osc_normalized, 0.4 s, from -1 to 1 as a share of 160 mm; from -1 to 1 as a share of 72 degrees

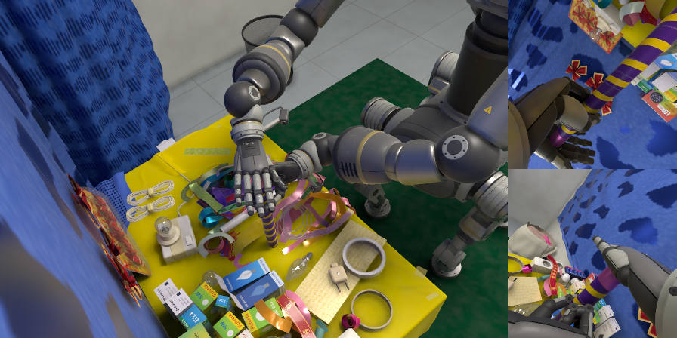R 719 -17 225, 23 43 -87, 45 75 49, 24, tips 48 86 62, 22 118 85, 4 129 86, -14 121 82, -33 103 72. L 722 -29 187, 76 64 11, -64 77 -1, 0, tips 12 -32 103, 20 -45 103, 5 -43 104, -8 -37 47, -18 -35 43. Camera 950 385 879, -30 -56 -77, -80 59 -11

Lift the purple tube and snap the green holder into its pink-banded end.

[0.007, 0.014, 0.187, -0.006, 0.002, 0.003, 0.44, -0.006, 0.002, -0.001, -0.002, -0.008, 0.009, 0.000, 0.000, 0.000, 0.000, 0.000, 0.000, 0.000, 0.000, 0.000, 0.000, 0.000, 0.000, 0.000, 0.000, 0.000, 1.00, 0.009, 0.005, 0.005, 0.000, 0.000, 0.000, 0.000, 0.000, 0.000, 0.000, 0.000, 0.000, 0.000, 0.000, 0.000]
